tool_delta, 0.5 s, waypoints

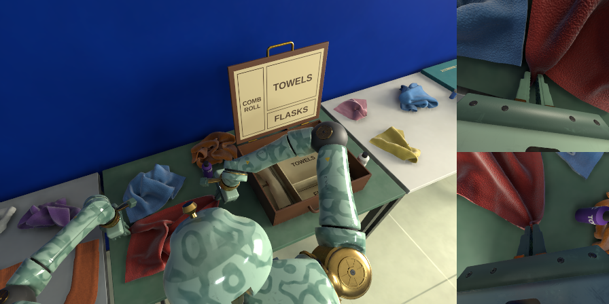R -77 848 520, -34 93 14, -36 -26 89, 3. L -424 907 418, 5 99 12, 41 9 -91, 12. Base. Camera 924, -3 75 66, 100 5 0

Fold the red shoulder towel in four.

R500500500500500500501 L500501503500500500493 B500500500
